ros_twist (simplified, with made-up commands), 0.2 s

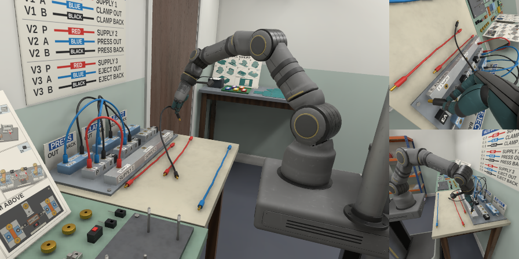R 533 -229 120, 34 -31 -89, 14 95 -28, 0, tips 14 29 105, 15 44 106, 6 37 58. Base. Camera 173 791 402, 25 -92 -31, -96 -29 7

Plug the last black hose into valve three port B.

twist: {linear: {x: 0.117, y: 0.030, z: 0.010}, angular: {x: 0.40, y: -0.64, z: -0.74}}
gripper: {position: 0.000}
thumb: {thumb_x: 0.000, thumb_y: 0.000, thumb_z: 0.000}
index: {index_x: 0.000, index_y: 0.000, index_z: 0.000}
middle: {middle_x: 0.000, middle_y: 0.000, middle_z: 0.000}
cmd_vel: {linear: {x: 0.000, y: 0.000}, angular: {z: 0.00}}
